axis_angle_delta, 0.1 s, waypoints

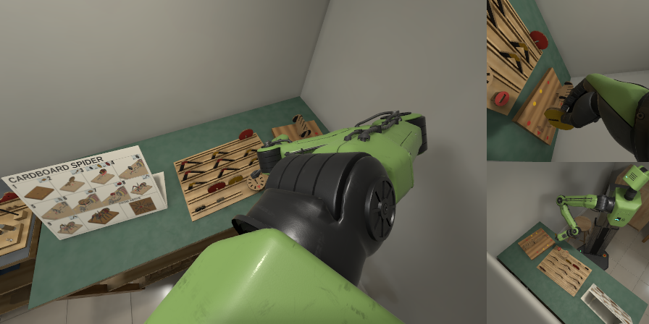R 200 -470 221, -44 -47 -77, 73 -69 1, 1, tips 15 39 125, 23 56 125, 6 55 126, -10 43 56. Base. Head -52 58. Camera 93 -55 802, 33 -42 -85, -79 -62 0

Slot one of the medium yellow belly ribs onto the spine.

position: -0.1 0.0 0.0; rotation: 0.99 -0.02 -0.10 0.1; gripper: 0.0; thumb: 0.1 1.2 -0.5; index: -0.1 -0.5 -0.2; middle: -0.1 -0.8 -0.4; ring: 0.0 -0.1 0.0
base: 0.0 0.0 -3.1
head: 0.1 0.0
